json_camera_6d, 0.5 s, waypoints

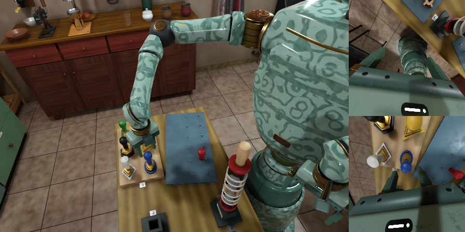R -107 131 825, 6 70 71, 79 -46 40, 50. L 358 233 574, 3 72 69, -63 -52 58, 110. Base. Camera 810, -6 -71 -70
{"right": {"position": [-0.107, 0.131, 0.825], "rotation": [-0.609, -0.538, 0.583, 0.791, -0.465, 0.398], "gripper": 0.050}, "left": {"position": [0.358, 0.233, 0.574], "rotation": [-0.777, 0.451, -0.440, -0.629, -0.522, 0.576], "gripper": 0.110}, "base": [0.000, 0.000, 0.000]}

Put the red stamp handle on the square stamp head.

{"right": {"position": [-0.051, 0.117, 0.826], "rotation": [-0.889, -0.286, 0.358, 0.455, -0.647, 0.611], "gripper": 0.050}, "left": {"position": [0.358, 0.233, 0.574], "rotation": [-0.777, 0.451, -0.440, -0.629, -0.522, 0.576], "gripper": 0.110}, "base": [0.000, 0.000, 0.000]}
